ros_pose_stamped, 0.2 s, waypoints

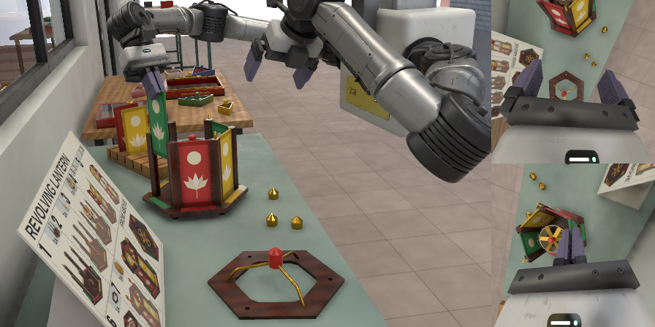R 594 -37 291, -20 54 -82, 94 34 0, 3. L 402 194 350, 23 -54 -81, -97 -4 -24, 94. Base. Camera 768 1149 548, -28 -90 -35, -95 31 -3
right_pose: {position: {x: 0.5943, y: -0.0370, z: 0.2906}, orientation: {x: -0.549, y: -0.780, z: -0.173, w: 0.246}}
right_gripper: {position: 0.0030}
left_pose: {position: {x: 0.4019, y: 0.1938, z: 0.3502}, orientation: {x: 0.661, y: -0.685, z: 0.286, w: 0.111}}
left_gripper: {position: 0.0940}
base: {forward: 0.0000, left: 0.0000, turn_left: 0.000}

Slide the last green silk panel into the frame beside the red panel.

right_pose: {position: {x: 0.5938, y: -0.0375, z: 0.2505}, orientation: {x: -0.549, y: -0.780, z: -0.173, w: 0.246}}
right_gripper: {position: 0.0000}
left_pose: {position: {x: 0.4020, y: 0.1937, z: 0.3504}, orientation: {x: 0.661, y: -0.684, z: 0.286, w: 0.111}}
